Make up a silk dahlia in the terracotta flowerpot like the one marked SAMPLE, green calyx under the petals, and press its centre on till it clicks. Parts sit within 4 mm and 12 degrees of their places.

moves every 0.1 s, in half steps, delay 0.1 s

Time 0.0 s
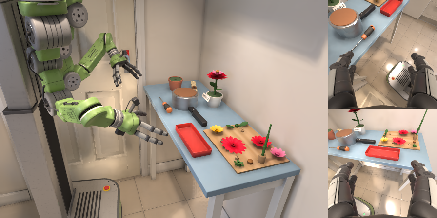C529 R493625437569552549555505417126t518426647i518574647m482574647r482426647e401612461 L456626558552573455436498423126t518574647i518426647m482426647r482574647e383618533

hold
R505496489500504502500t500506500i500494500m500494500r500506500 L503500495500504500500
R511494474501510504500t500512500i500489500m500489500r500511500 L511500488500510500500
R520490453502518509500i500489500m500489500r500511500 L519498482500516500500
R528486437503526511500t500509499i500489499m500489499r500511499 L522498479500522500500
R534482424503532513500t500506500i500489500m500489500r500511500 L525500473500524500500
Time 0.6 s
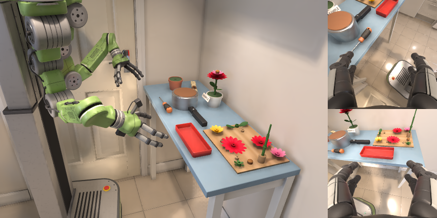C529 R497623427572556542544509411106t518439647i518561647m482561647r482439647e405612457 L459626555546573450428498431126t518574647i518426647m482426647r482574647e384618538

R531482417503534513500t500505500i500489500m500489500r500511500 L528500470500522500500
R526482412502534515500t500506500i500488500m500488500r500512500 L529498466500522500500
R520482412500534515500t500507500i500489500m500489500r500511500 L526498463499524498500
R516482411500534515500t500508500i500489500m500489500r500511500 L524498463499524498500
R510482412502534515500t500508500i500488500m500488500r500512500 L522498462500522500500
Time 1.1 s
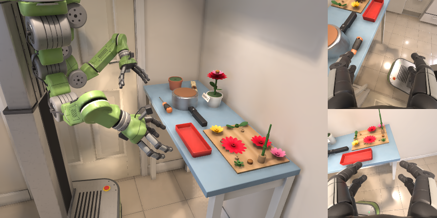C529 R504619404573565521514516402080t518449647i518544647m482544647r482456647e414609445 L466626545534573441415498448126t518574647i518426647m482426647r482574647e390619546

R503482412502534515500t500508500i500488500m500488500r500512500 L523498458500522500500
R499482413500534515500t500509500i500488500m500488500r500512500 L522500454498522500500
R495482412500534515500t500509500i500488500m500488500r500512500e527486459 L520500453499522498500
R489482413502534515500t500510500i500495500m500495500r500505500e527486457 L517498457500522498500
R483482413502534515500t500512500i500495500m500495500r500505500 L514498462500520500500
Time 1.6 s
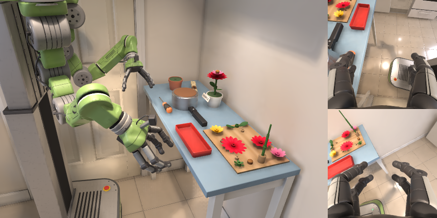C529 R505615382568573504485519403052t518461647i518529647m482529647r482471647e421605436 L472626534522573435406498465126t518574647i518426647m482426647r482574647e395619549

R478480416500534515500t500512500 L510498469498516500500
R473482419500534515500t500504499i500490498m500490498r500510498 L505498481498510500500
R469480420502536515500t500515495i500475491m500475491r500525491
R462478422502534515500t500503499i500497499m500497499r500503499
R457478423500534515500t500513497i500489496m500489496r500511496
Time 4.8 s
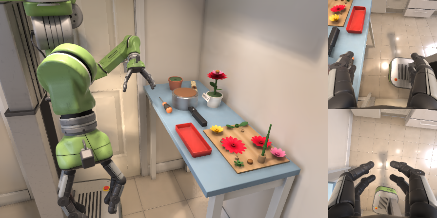C529 R480597327516594470411500454035t518474647i518525646m482525646r482475646e443578405 L473625533522573435406498466126t518574647i518426647m482426647r482574647e398618549

B513484562
B514482569
B515481575
B516480578
B516480580
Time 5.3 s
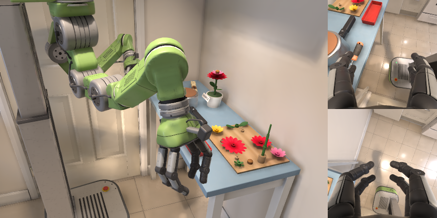C529 R523597346522594474423500436035t518474647i518525646m482525646r482475646e467578413 L471625546535573441416498446126t518574647i518426647m482426647r482574647e394618545

B516480581
B516480581
B516480578
B515481574
B514482569
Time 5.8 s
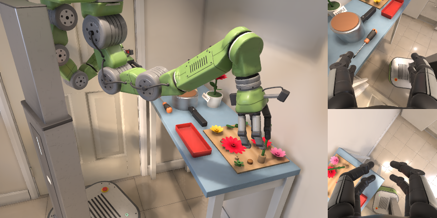C529 R576597390529594482448500415035t518474647i518525646m482525646r482475646e504578438 L463626562552573456438497422126t518574647i518426647m482426647r482574647e390618536

B513484563
B511486556
B509488547
B507490538
B506493528
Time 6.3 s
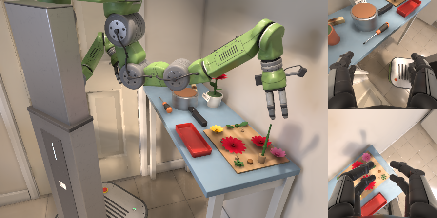C529 R601597425532594488466500406035t518474647i518525646m482525646r482475646e518578454 L455626571560573467454497411126t518574647i518426647m482426647r482574647e389618531

B503496517
hold
hold
R495500497 B500500500
R498516500
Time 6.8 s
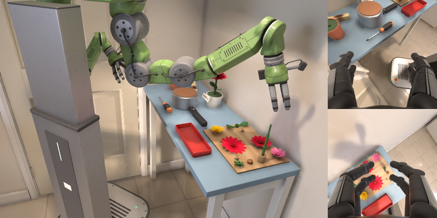C529 R606597435532594490471500404035t518474647i518525646m482525646r482475646e522578460 L453626573562573470459497409126t518574647i518426647m482426647r482574647e389618530

R504536501
R506556501
R502570499
R500576498
R496574499
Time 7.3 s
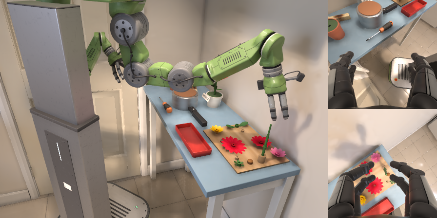C529 R607608435532594490471500404035t518474647i518525646m482525646r482475646e521584461 L453626573562573470459497409126t518574647i518426647m482426647r482574647e389618530

R496562499
R496552499
R498542500
R498532500
R498514500
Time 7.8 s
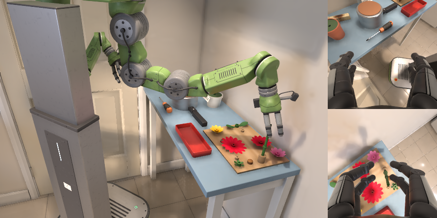C529 R607626435532594490471500404035t518474647i518525646m482525646r482475646e517593462 L453626573562573470459497409126t518574647i518426647m482426647r482574647e389618530

hold
hold
hold
hold
R490498489
R486498482
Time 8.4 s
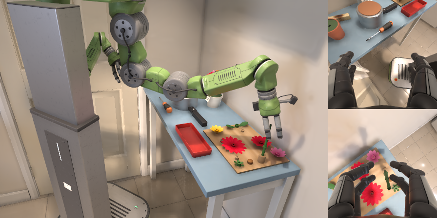C529 R607627435533594490471500404035t518474647i518525646m482525646r482475646e516593462 L453626573562573470459497409126t518574647i518426647m482426647r482574647e389618530

R489498485
hold
R496498499
hold
Rt500503500i500498500m500498500r500502500
Rt500506500i500495500m500495500r500505500
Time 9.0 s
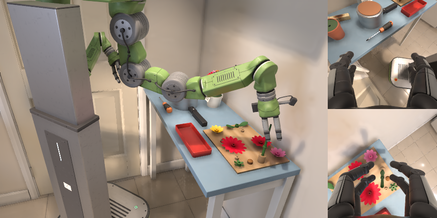C529 R606627433533594490471500404035t518474647i518525646m482525646r482475646e516593461 L453626573562573470459497409126t518574647i518426647m482426647r482574647e389618530

hold
Rt500506500i500495500m500495500r500505500
Rt500506500i500495500m500495500r500505500
Rt500506500i500495500m500495500r500505500
Rt500506500i500495500m500495500r500505500
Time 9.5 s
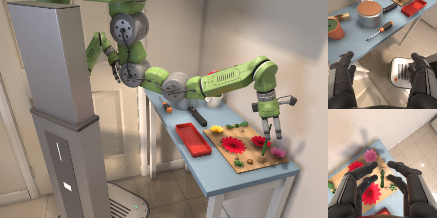C529 R606627433533594490471500404019t518483647i518519646m482519646r482481646e516593461 L453625573562573470459497409126t518574647i518426647m482426647r482574647e389618530

Rt500506500i500495500m500495500r500505500
Rt500506500i500495500m500495500r500505500
Rt500506500i500495500m500495500r500505500
Rt500506500i500495500m500495500r500505500
Ri500495500m500495500r500505500
